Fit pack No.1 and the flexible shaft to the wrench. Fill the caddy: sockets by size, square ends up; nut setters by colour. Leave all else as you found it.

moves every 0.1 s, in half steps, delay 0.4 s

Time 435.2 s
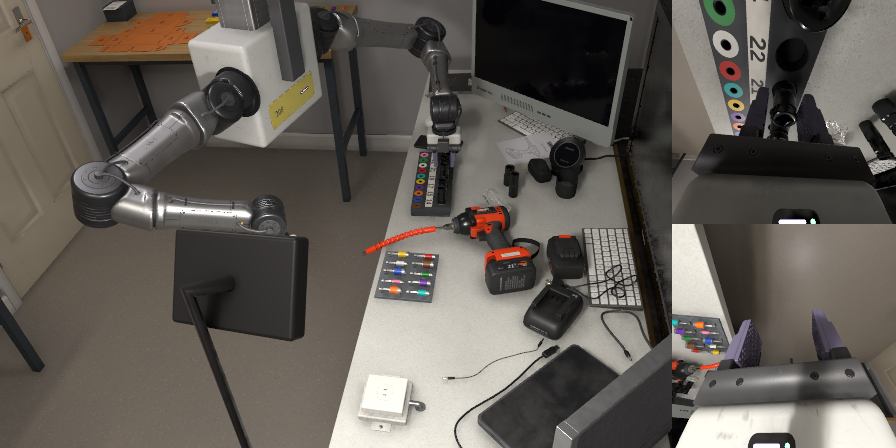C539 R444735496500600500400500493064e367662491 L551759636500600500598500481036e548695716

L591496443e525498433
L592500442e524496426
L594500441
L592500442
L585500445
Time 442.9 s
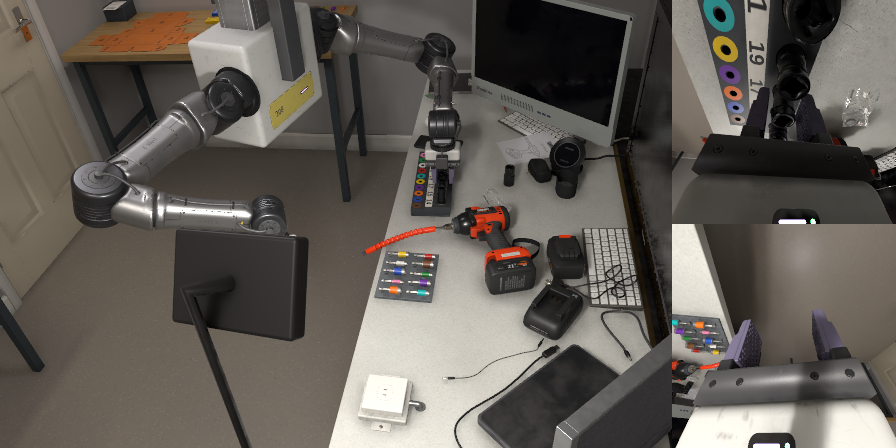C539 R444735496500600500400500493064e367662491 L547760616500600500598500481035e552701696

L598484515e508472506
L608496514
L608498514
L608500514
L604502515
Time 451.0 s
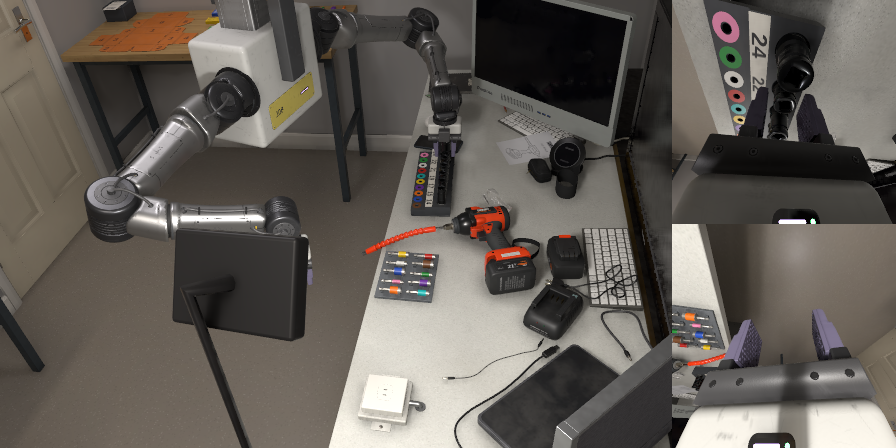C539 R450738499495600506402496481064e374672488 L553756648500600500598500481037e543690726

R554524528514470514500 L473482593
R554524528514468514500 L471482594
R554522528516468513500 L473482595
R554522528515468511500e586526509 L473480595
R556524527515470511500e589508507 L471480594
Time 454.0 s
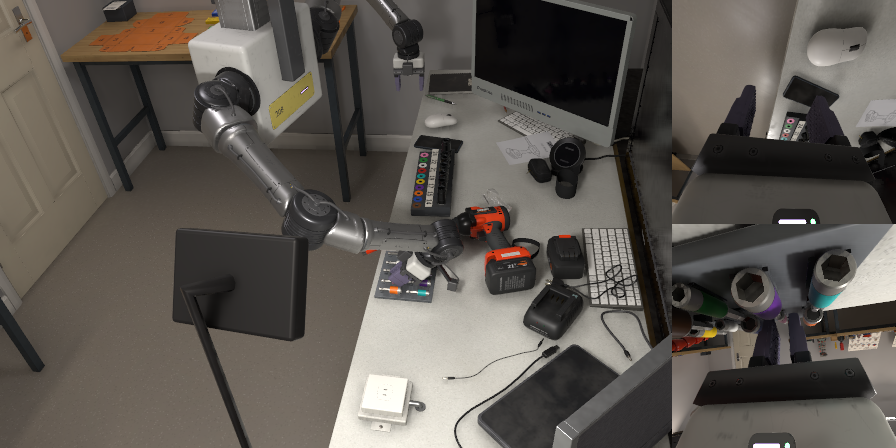C539 R506769527435574516477500403015e463700505 L534735713500600500598500481063e488648767

hold
hold
hold
R500480500
R501456504500498497500
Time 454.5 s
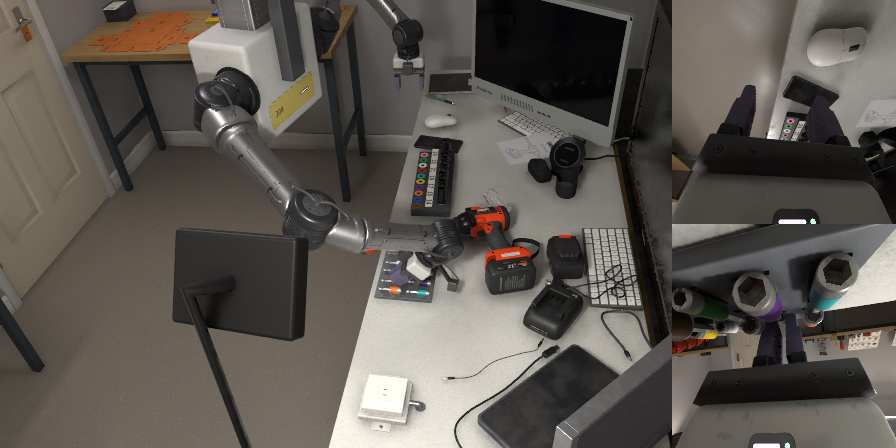C539 R506769527435574515477500403009e464700505 L534735713500600500598500481063e488648767

R507436521501494486500
R512434542505490475500e485460473
R516450570507488471500
R520474590507486468500
R523492603506486466500
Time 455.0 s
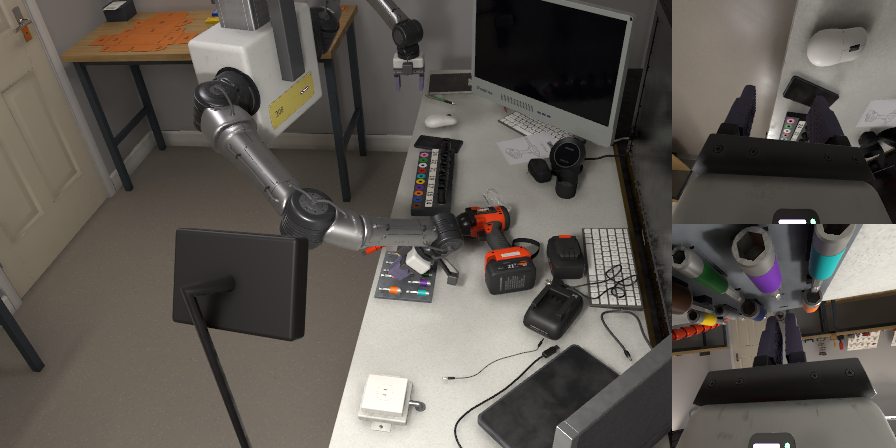C539 R506763528436575514478500402008e463698504 L534735713500600500598500481063e488648767

R524498605508486465500
R524502605509486467500
R526502606507486468500e527514527
R526502606506486466500e534510532
R524502605508486465500
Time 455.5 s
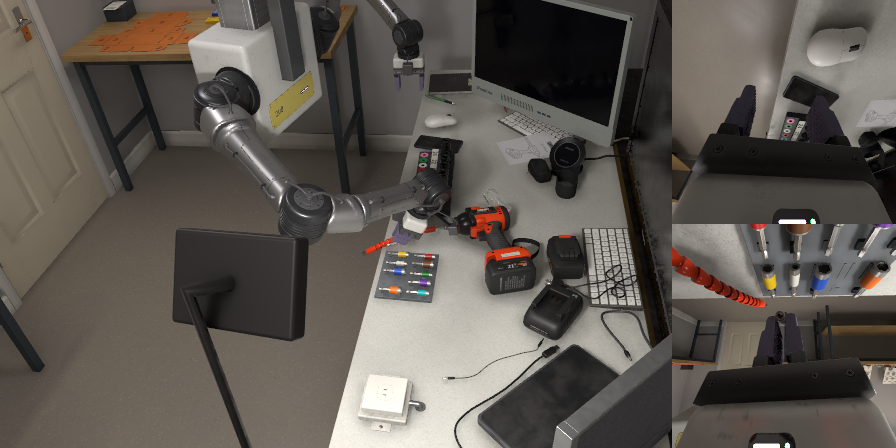C539 R511754549459590512492510401009e462693501 L534735713500600500598500481063e488648767

R524502605508486465500
R524500605506488466500 L500500500
R526500606506486466500
R526500606508486465500
R524500605508486465500e533518553
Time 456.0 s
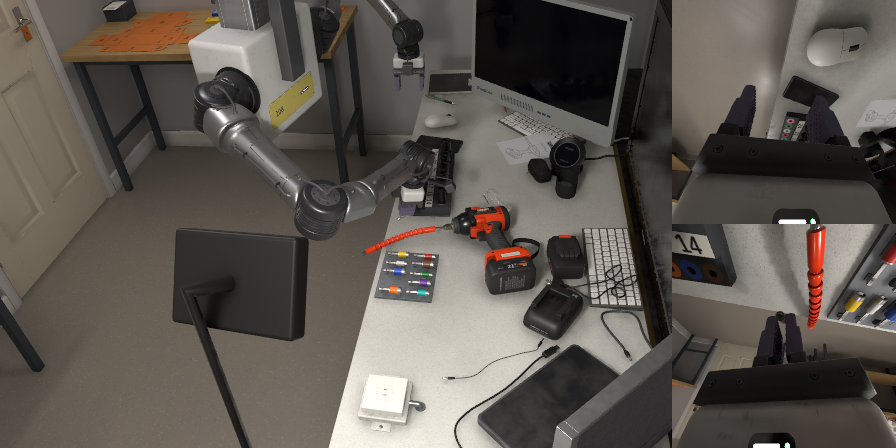C539 R518754577487598515509516402009e470697509 L534735713500600500598500481063e488648767

R521500604506486466500e534516557
R524498605506486466500e532520564
R526498606507486468500e528522565
R523498606508486465500e526522569
R523498606508486465500
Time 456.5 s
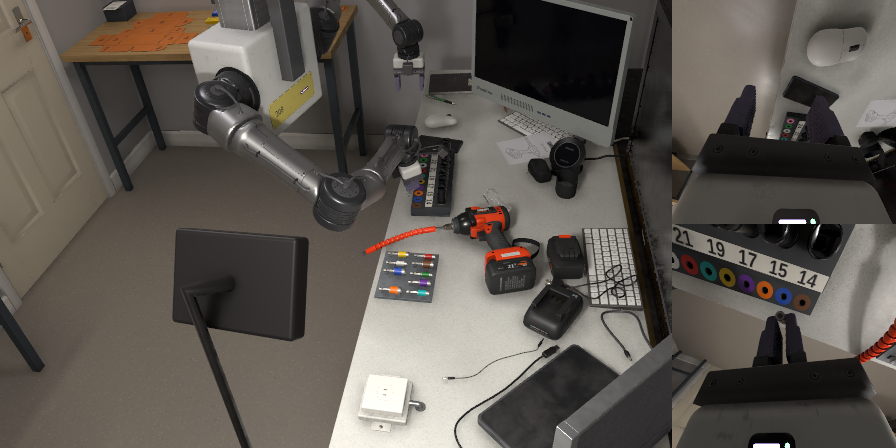C539 R525755606516597521527516405009e479703522 L534735713500600500598500481063e488648767

R523498606506486466500
R524498605506486466500
R523496603506488466500e513518578
R521498597507488468500e509516573
R517506577505490475500
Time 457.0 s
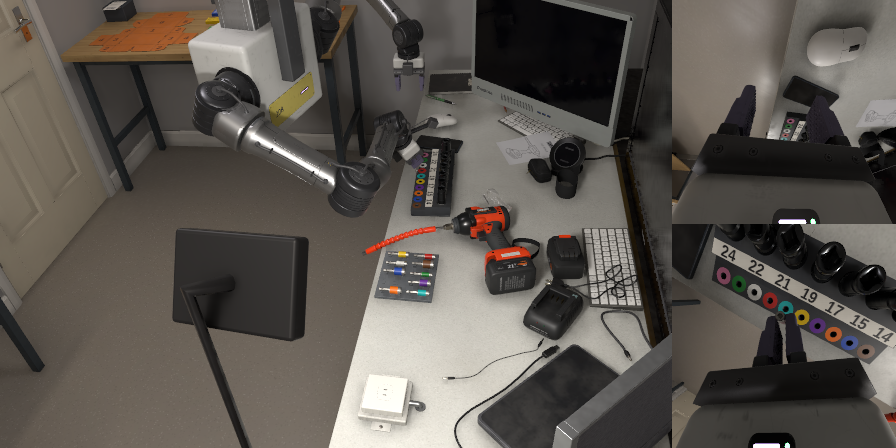C539 R531754634541586530543511410009e487708541 L534735713500600500598500481063e488648767

R512518552502492480500
R507526528503494487500
R503530510502496493500
R502520499
hold
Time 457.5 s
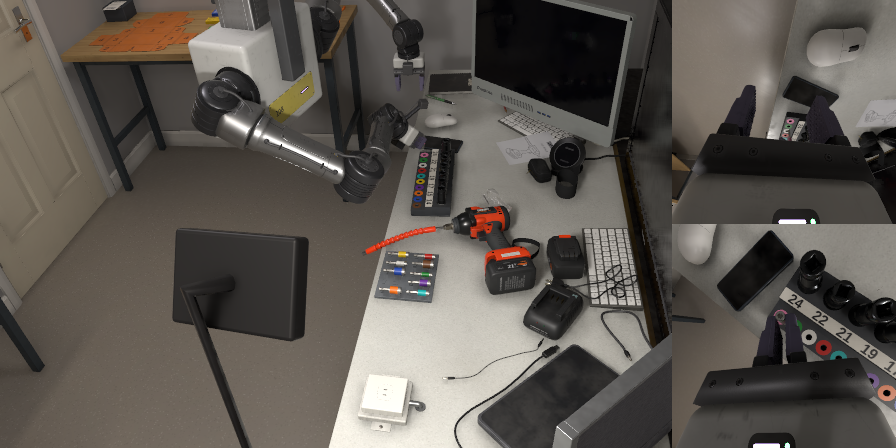C539 R536754659559571540554502416009e489714561 L534735713500600500598500481063e488648767

hold
R500500500
hold
R500504500
R500508503500502500500
R500512503
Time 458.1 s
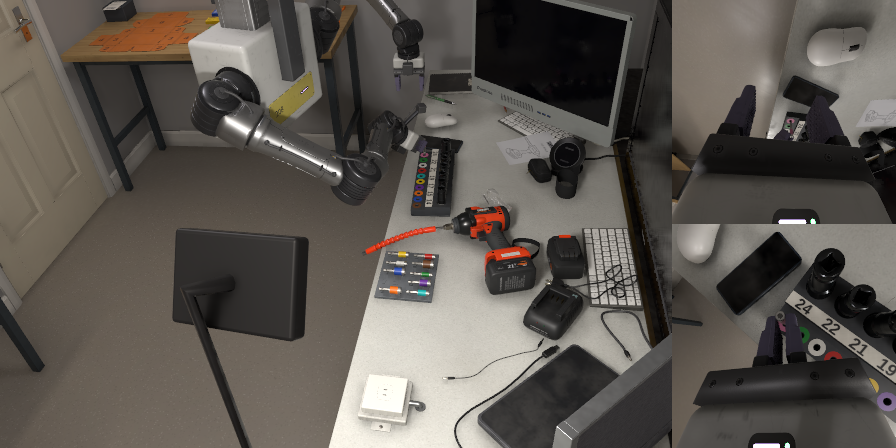C539 R537759661561567542557500418009e488717564 L534735713500600500598500481063e488648767

R498512501
R499512498
R502512499
R500512500
R500512500
R500508500
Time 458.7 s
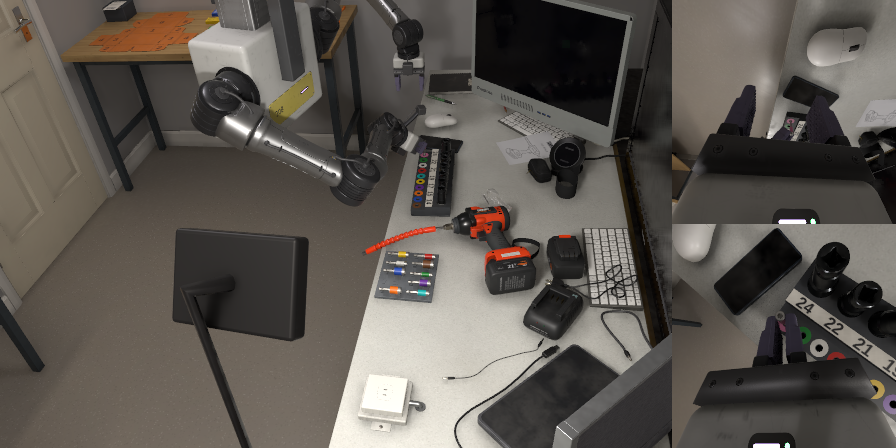C539 R537761662561568541556500417009e487719565 L534735713500600500598500481063e488648767

R500504500500500500510
R500502500500500500506
R500502500
hold
hold
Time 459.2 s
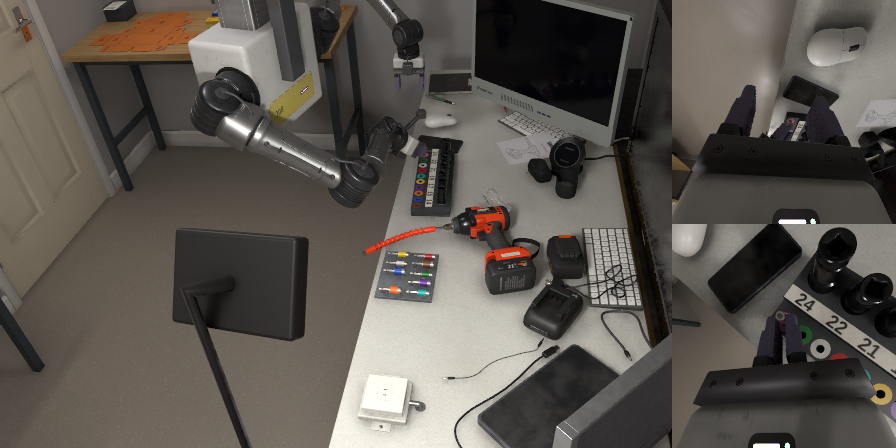C539 R537764662561567541556500417009e486720565 L534735713500600500598500481063e488648767

hold
hold
hold
hold
hold
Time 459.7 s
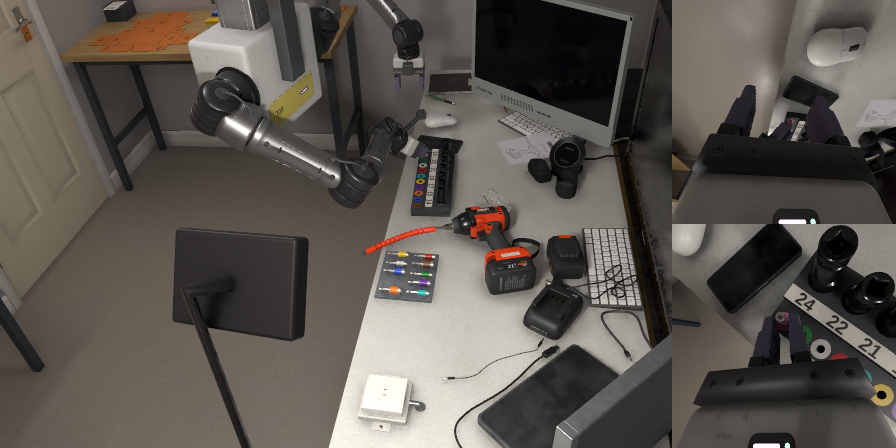C539 R537764662561567541556500417015e486720565 L534735713500600500598500481063e488648767

hold
R487492490e501496486
R475482482e501494473
R473470480e503492472
R480460483e505486475
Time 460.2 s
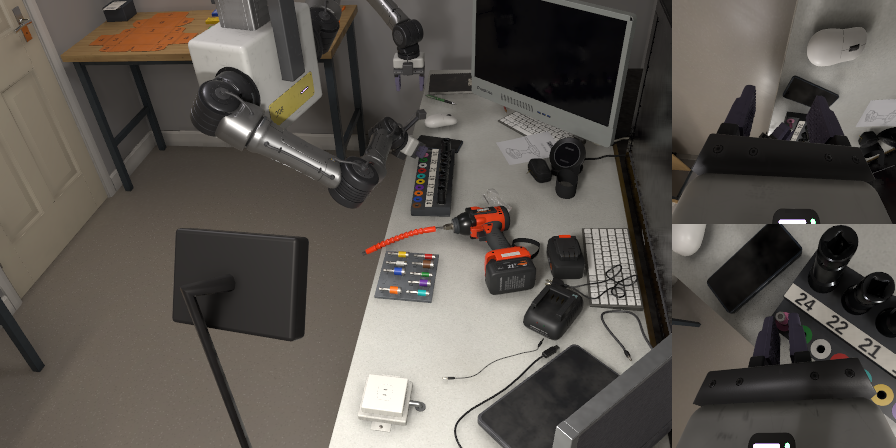C539 R537764662561567541556500417015e486720565 L534735713500600500598500481063e488648767

R489462478499502506500
R496472464497504513500
R499486439497510521500
R498498416495512528500e500474440
R496504402493514532500e497470430
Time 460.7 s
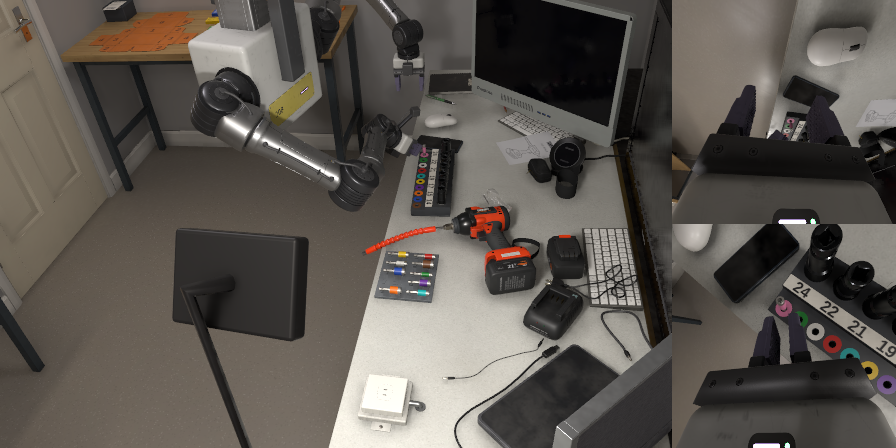C539 R532758658561567541556500417015e486718560 L534735713500600500598500481063e488648767

R497504399494514534500e492470431
R495504400494514534500e489472434
R495504403494514534500e487470438
R496504402492514535500
R496502402494514534500
